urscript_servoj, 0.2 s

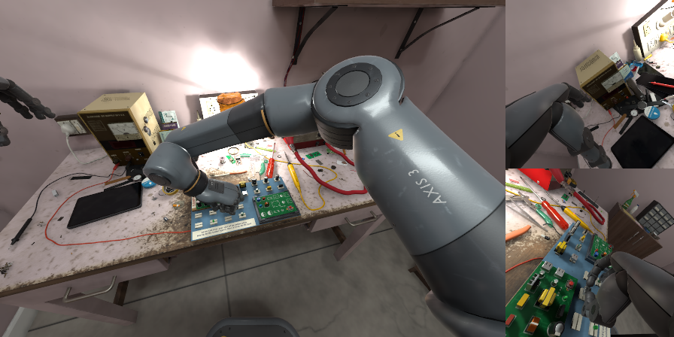R joints 116 13 -104 78 -69 100 -18, 420 75 35, 0 0 -100, 9 -100 0, 1, tips 17 33 107, 25 57 109, 6 45 64, -13 42 57. L joints -16 93 49 109 87 -88 28, 468 500 283, -1 0 -100, -98 -20 1, 96, tips 17 13 122, 29 -106 123, 6 -107 125, -18 -107 121. Torso joints 465. Base. Head 0 43. Camera 133 1 466, 73 0 -68, 0 -100 0
servoj([2.0199, 0.2215, -1.8181, 1.3562, -1.1988, 1.7374, -0.3097]) # right
rq_move(251) # right
set_thumb([0.017, 0.033, 0.107]) # right
set_index([0.025, 0.057, 0.109]) # right
set_middle([0.006, 0.045, 0.064]) # right
set_ring([-0.013, 0.042, 0.057]) # right
servoj([-0.2712, 1.6203, 0.8467, 1.9017, 1.5232, -1.5387, 0.4808]) # left
rq_move(0) # left
set_thumb([0.017, 0.013, 0.122]) # left
set_index([0.029, -0.106, 0.123]) # left
set_middle([0.006, -0.107, 0.125]) # left
set_ring([-0.018, -0.107, 0.121]) # left
set_torso([0.465])
set_base([0.000, 0.000, 0.0000])
set_head([-0.0008, 0.7510])

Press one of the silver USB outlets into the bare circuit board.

servoj([2.0369, 0.3020, -1.8134, 1.4329, -1.2026, 1.7422, -0.3143]) # right
rq_move(255) # right
set_thumb([0.018, 0.039, 0.105]) # right
set_index([0.025, 0.052, 0.106]) # right
set_ring([-0.013, 0.041, 0.058]) # right
servoj([-0.2711, 1.6209, 0.8467, 1.9024, 1.5232, -1.5388, 0.4816]) # left
